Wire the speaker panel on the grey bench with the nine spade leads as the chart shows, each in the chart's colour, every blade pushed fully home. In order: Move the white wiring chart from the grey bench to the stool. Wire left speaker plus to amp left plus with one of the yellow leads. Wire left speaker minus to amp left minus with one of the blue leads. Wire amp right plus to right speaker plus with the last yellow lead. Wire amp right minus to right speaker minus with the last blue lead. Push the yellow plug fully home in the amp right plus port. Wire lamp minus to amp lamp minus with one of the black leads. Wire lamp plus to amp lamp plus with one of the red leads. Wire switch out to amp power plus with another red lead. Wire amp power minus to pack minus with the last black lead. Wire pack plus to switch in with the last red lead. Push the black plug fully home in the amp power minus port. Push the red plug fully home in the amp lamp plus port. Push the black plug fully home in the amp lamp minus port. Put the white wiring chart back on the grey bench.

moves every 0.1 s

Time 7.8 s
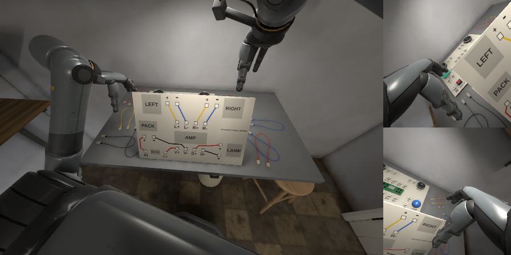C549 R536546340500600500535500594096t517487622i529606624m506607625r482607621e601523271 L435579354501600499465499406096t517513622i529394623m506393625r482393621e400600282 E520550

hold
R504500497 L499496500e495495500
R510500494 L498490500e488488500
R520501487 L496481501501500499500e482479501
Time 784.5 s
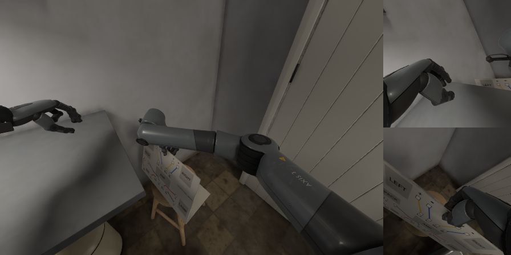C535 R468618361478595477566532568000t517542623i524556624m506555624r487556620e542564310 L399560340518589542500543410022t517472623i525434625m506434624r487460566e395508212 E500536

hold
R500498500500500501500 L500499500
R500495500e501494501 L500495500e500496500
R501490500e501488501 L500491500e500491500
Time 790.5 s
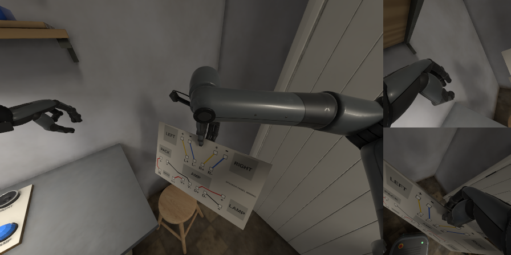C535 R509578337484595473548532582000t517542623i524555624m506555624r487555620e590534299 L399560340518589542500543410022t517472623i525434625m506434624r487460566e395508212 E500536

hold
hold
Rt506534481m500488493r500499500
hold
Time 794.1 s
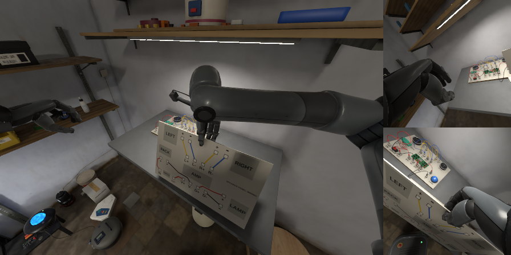C535 R509578337485595472548532582000t517542623i524555624m506555623r487555620e590534299 L399560340518589542500543410022t517472623i525434625m506434624r487460566e395508212 E500536

hold
R501499499
hold
L499500499
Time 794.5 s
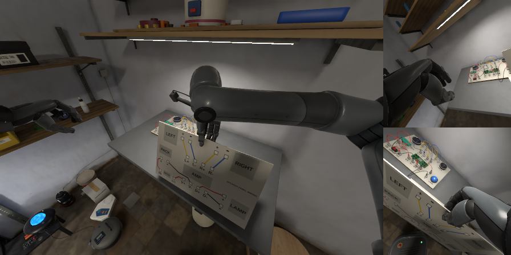C535 R509578337485595472548532582000t517542623i524555624m506555623r487555620e590534298 L399560340518589542500543410022t517472623i525434625m506434624r487460566e395508212 E500536

hold
hold
R497499501
R492500503
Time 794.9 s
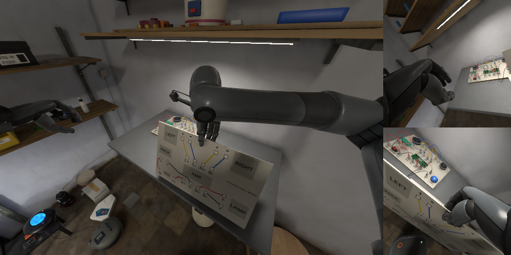C535 R509578337485595472548532582000t517542623i524555624m506555623r487555620e590534299 L399560340518589542500543410022t517472623i525434625m506434624r487460566e395508212 E500536

R485500506
R479500509
R474501511
R471502513
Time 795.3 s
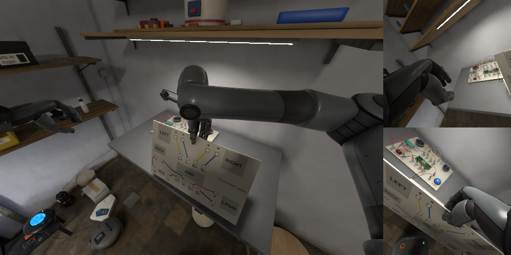C535 R500579341485595472548532582000t517542623i524555624m506555623r487555620e582534303 L399560340518589542500543410022t517472623i525434625m506434624r487460566e395508212 E500536

R470501513
R469501513501501501500t507533481
R470501513
R471501513
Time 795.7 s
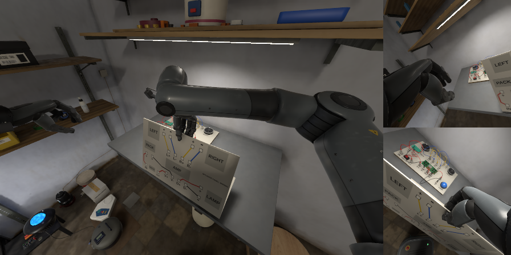C535 R489579346484595472548532582000t517542623i524555624m506555623r487555620e568535308 L399560340517589542500543410022t517472623i525434625m506434624r487460566e395508211 E500536

R473501513
R476501514
R478500515e473499502
R480500515e476498500
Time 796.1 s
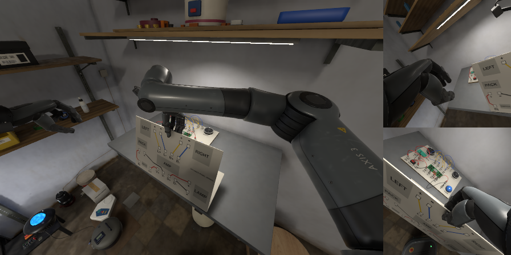C535 R476580354484595472548532582000t517542623i524555624m506555623r487555620e556535310 L399560340517589542500543410022t517472623i525434625m506434624r487460566e395508211 E500536

R481501514e475499500
R481500514
R482500515
R483501515
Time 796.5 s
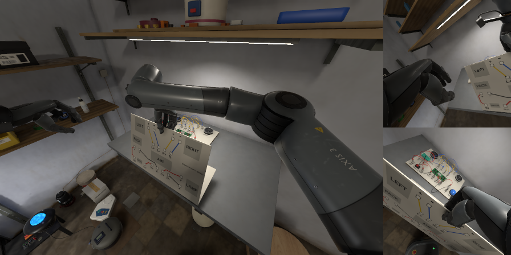C535 R468581360484595472548532582000t517542623i524555624m506555623r487555620e544536309 L399560340518589542500543410022t517472623i525434625m506434624r487460566e395508212 E500536

R487502514
R492503513
R498504511
R502504509
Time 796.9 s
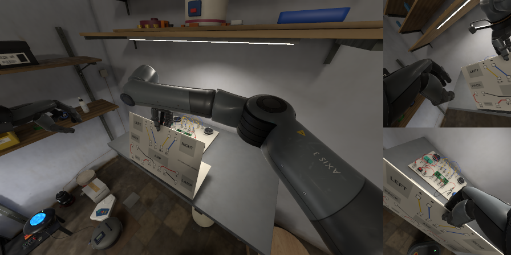C535 R464583366484595472548532582000t517542623i524555624m506555623r487555620e537537308 L399561340518589542500543410022t517472623i525434625m506434624r487460566e395508211 E500536

R504503506
R503501503
hold
hold
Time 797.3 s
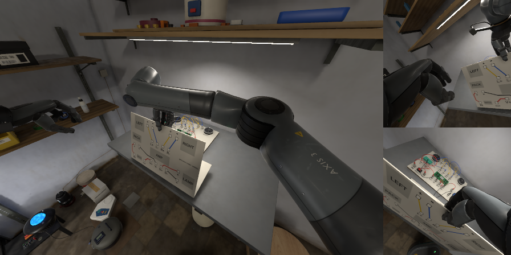C535 R465584368484595473548532582000t517542623i524555624m506555623r487555620e537538308 L399560340518589542500543410022t517472623i525434625m506434624r487460566e395508211 E500536

hold
hold
R501499500
R501501500
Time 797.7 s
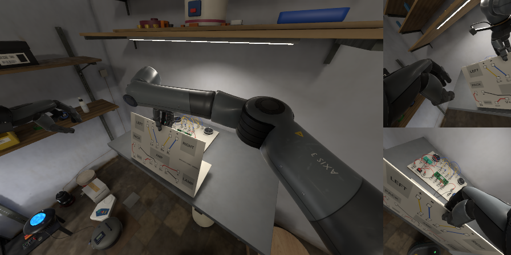C535 R465584368484595473548532582000t517542623i524555624m506555623r487555620e537538309 L399560340518589542500543410022t517472623i525434625m506434624r487460566e395508212 E500536

R500504500
R500505500
R500504499
R500504499
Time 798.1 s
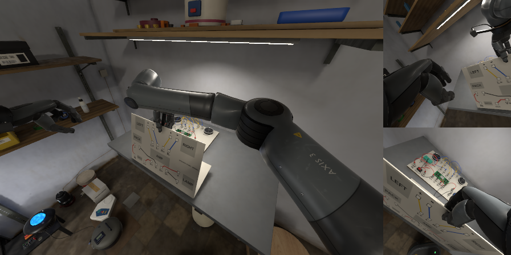C535 R465586368484595473548532582000t517542623i524555624m506555623r487555620e537539309 L399561340518589542500543410022t517472623i525434625m506434624r487460566e395508211 E500536

R501504500
R501505500
R500505500
R500504499
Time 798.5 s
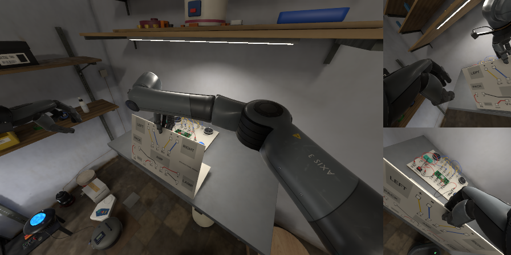C535 R465588368484595473548531582000t517542623i524555624m506555623r487555620e537540309 L399560340518589542500543410022t517472623i525434625m506434624r487460566e395508212 E500536

R500499499
hold
R499499499
hold
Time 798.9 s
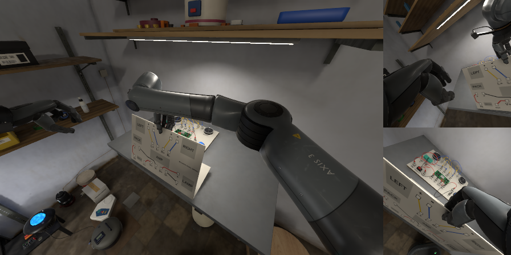C535 R465588368484595473548532582000t517542623i524555624m506555623r487555620e537540309 L399561340518589542500543410022t517472623i525434625m506434624r487460566e395508211 E500536

hold
hold
R501499501
R502500502
R503501504
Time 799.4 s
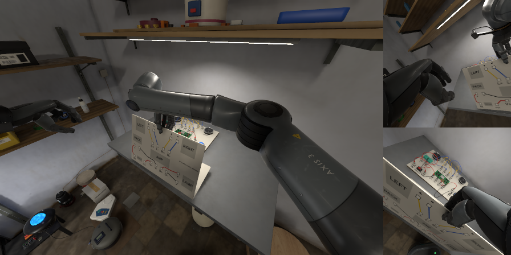C535 R465588369484595473548532582000t517542623i524555624m506555623r487555620e537540309 L399560340518589542500543410022t517472623i525434625m506434624r487460566e395508212 E500536

R504502505
R505503507
R506504508499500500500
R506504508
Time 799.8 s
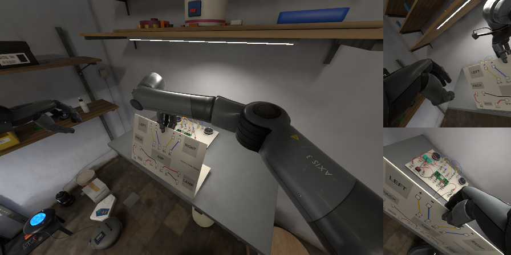C535 R467589371484595472548532582000t517542623i524555624m506555623r487555620e537541309 L399560340518589542500543410022t517472623i525434625m506434624r487460566e395508212 E500536

R506505508t506533482r500497499
R506506508
R505506507
R504505506
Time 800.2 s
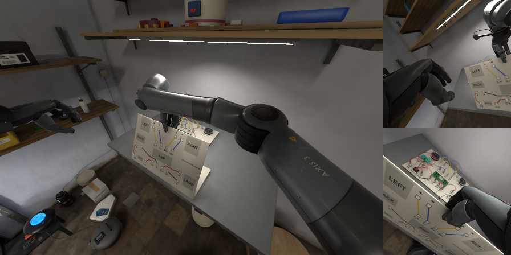C535 R470592376484595472548533581000t517542623i524555624m506555623r487555620e536542309 L399560340518589542500543410022t517472623i525434625m506434624r487460566e395508212 E500536

R504505505
R503504504
R502503502
hold
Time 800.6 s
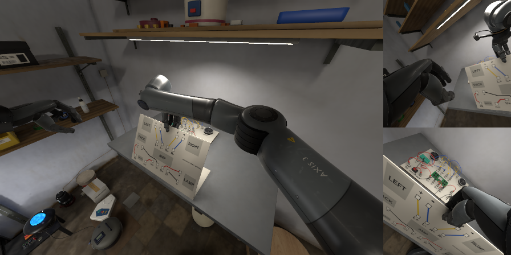C535 R471593377483594472548533581000t517542623i524555624m506555623r487555620e536543309 L399560340518589542500543410022t517472623i525434625m506434624r487460566e395508212 E500536

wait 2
Rt503517493i499488495m500494497r500498499
R499501500t500499500i500499500m500499500r500499500
Ri500501500m500501500r500501500
R499501499501500500500t500499500i500501500m500501500r500502500
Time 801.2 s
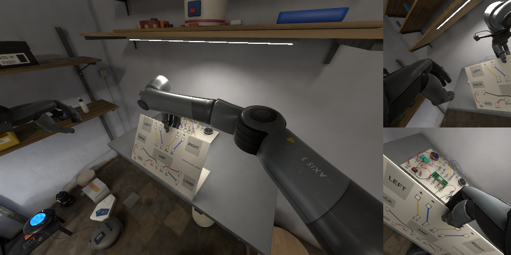C535 R471593377484595472548533581000t517540623i524557625m506556624r487556621e536544309 L399560340518589542500543410022t517472623i525434625m506434624r487460566e395508212 E500536

R499501499t500499500i500502500m500502500r500503500
Rt500498500i500502500m500503500r500503500
Rt500488500i501509500m500510500r499508500
R500498500t500484500i502516499m500516500r499510500
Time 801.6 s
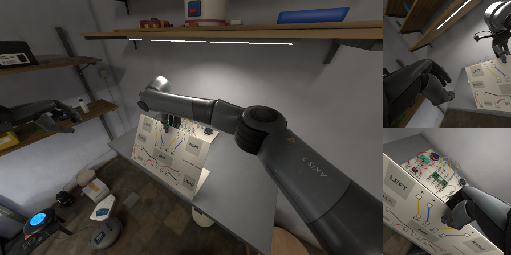C535 R471594377484595473548532582008t517537623i525561625m506561624r486561620e537544309 L399560340518589542500543410022t517472623i525434625m506434624r487460566e395508212 E500536

R501492502t500481500i502519499m500517500r499515500
R502485504t500485500i501513500m500513500r499512501
R503480505i500505501m500505501r499510500
R504478505
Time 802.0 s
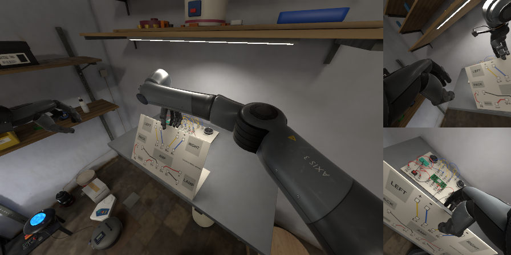C535 R472587379483595473548532582046t517516623i526579625m506579625r485577621e535541309 L399560340518589542500543410022t517472623i525434625m506434624r487460566e395508212 E500536

R501479501
R496481494
R491484485
R489486477e506488500
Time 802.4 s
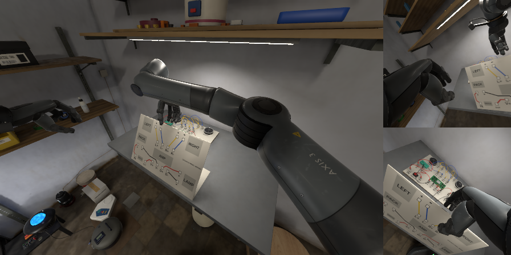C535 R470579375483595473548532582046t517516623i526579625m506578625r485579621e535538308 L399560340518589542500543410022t517472623i525434625m506434624r487460566e395508212 E500536

R493487465
R498487455
R503487449
R505488446e529489500
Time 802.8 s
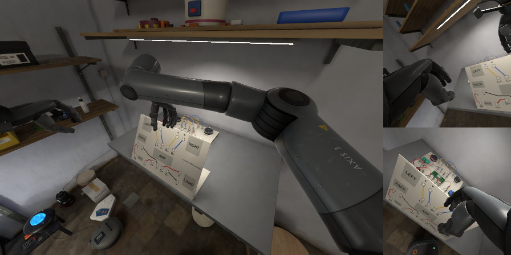C535 R468573355483595474548531582046t517515623i526578625m506578625r485579621e545533309 L399560340518589542500543410022t517472623i525434625m506434624r487460566e395508212 E500536

R505491454e522480496
R503493467499500499500e513482495
R501496483
R500499495
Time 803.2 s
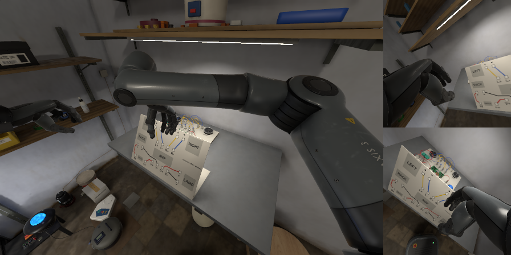C535 R470571344484595473548531582046t517515623i526578625m506578625r485579621e552527308 L399560340518589542500543410022t517472623i525434625m506434624r487460566e395508212 E500536

hold
hold
hold
hold
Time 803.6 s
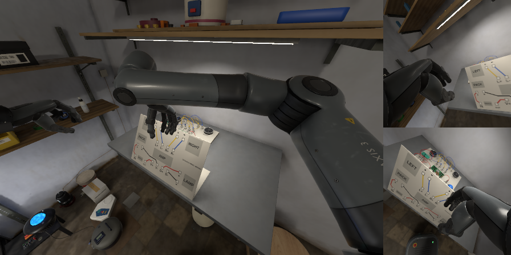C535 R470571344484595473548532582046t517515623i526578625m506578625r485579621e552527308 L399560340518589542500543410022t517472623i525434625m506434624r487460566e395508211 E500536

hold
hold
hold
hold
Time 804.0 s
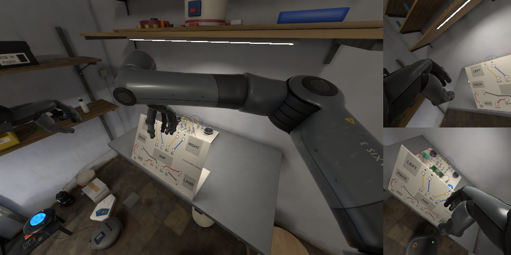C535 R470571344484595473548532582046t517515623i526578625m506578625r485579621e552527308 L399560340518589542500543410022t517472623i525434625m506434624r487460566e395508212 E500536

hold
hold
hold
hold
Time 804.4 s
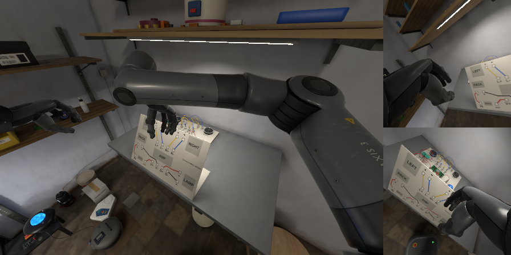C535 R470571344484595473548532582046t517515623i526578625m506578625r485579621e552527308 L399560340518589542500543410022t517472623i525434625m506434624r487460566e395508212 E500536

done
